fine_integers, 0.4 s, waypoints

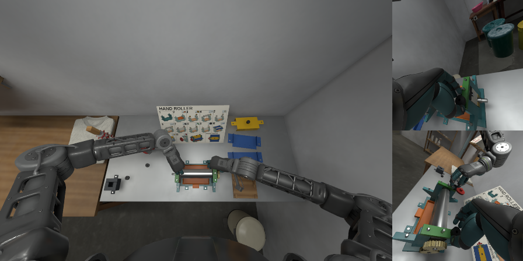R 288 -103 976, 0 1 -100, 36 93 1, 27, tips 15 26 124, 24 68 126, 6 67 125, -10 40 64. L 292 105 975, 0 0 -100, 85 53 0, 26, tips 15 -26 124, 24 -67 125, 6 -67 125, -10 -41 63. Base. Head 0 69. Camera 216 0 1722, 36 0 -93, 0 -100 0
28797,-10306,97635,-5769,-30870,-86,2682,1493,2551,12395,2398,6752,12559,641,6714,12492,-997,4048,6374,29198,10481,97468,-15230,-27455,26,2645,1496,-2591,12430,2382,-6749,12502,590,-6724,12477,-988,-4075,6293,0,0,0,8,12015

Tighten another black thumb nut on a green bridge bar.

29003,-10375,97640,5085,-30928,-46,2672,1511,2561,12396,2396,6759,12557,648,6724,12489,-997,4049,6624,29167,10499,97489,-5185,-31004,65,2680,1509,-2566,12433,2381,-6725,12499,586,-6656,12473,-990,-4022,6549,0,-2,-4,15,12013
